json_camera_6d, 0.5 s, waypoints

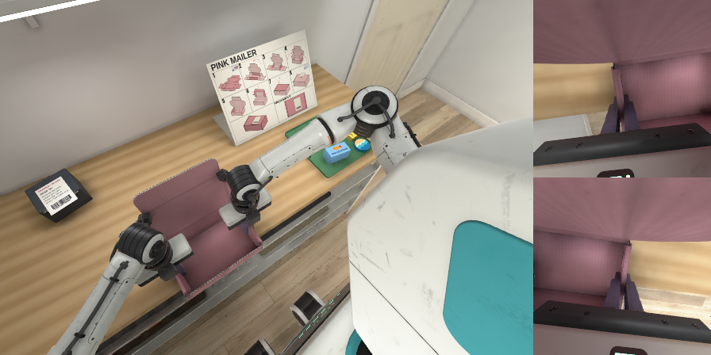R -57 152 748, -3 55 84, 82 -47 33, 8. L -241 263 681, -3 55 84, 82 -47 33, 9. Base. Camera 744, 3 -54 -84
{"right": {"position": [-0.057, 0.152, 0.748], "rotation": [-0.573, -0.695, 0.433, 0.819, -0.468, 0.333], "gripper": 0.008}, "left": {"position": [-0.241, 0.263, 0.681], "rotation": [-0.576, -0.693, 0.433, 0.817, -0.471, 0.333], "gripper": 0.009}, "base": [0.000, 0.000, 0.000]}

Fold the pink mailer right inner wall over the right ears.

{"right": {"position": [-0.058, 0.158, 0.757], "rotation": [-0.574, -0.695, 0.433, 0.818, -0.469, 0.333], "gripper": 0.008}, "left": {"position": [-0.243, 0.267, 0.684], "rotation": [-0.577, -0.694, 0.430, 0.816, -0.472, 0.333], "gripper": 0.000}, "base": [0.000, 0.000, 0.001]}
